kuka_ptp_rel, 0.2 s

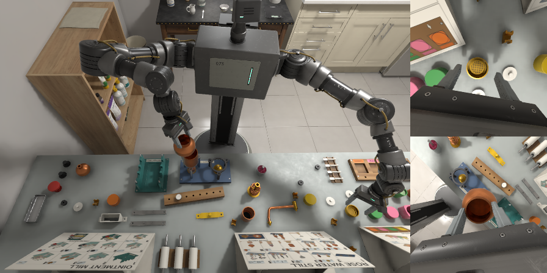R joints 122 39 -103 127 -66 18 116, 446 -181 328, 11 23 -97, 92 -40 1, 57. L joints 86 59 -120 50 -47 25 68, 555 648 61, 23 -11 -97, -42 -91 0, 76. Torso joints 733. Base. Camera 911 -42 1090, -54 -6 -84, -12 99 1

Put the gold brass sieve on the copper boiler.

R: PTP_REL {A1 -1.62, A2 -6.96, A3 2.51, A4 -0.57, A5 0.94, A6 -1.69, A7 6.40}
R: GRIP(46.9)
